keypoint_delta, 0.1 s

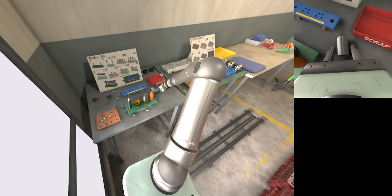R 80 580 669, -60 71 37, 53 0 85, 50. Base. Head -22 46. Camera 600, 0 72 69, 100 0 0

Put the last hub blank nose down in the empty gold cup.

R498501501 B500500500 E500500
